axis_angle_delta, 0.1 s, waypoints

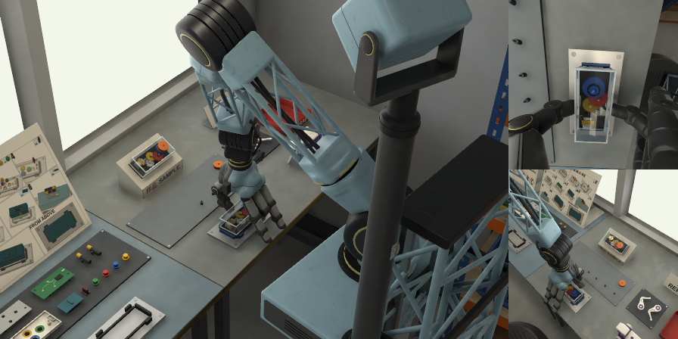R 521 -79 835, 1 -4 -100, -99 -12 -1, 50, tips 0 -38 164, 30 105 172, 0 35 162, -30 103 174. Camera -540 1043 2237, 52 -57 -63, -73 -68 1

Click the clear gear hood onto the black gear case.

position: 0.0 0.0 -0.9; rotation: 0.11 0.99 -0.02 0.7; gripper: 3.6; thumb: 0.0 1.0 -0.3; index: 0.0 0.4 -0.3; middle: 0.0 -1.3 -0.4; ring: 0.0 0.4 -0.3
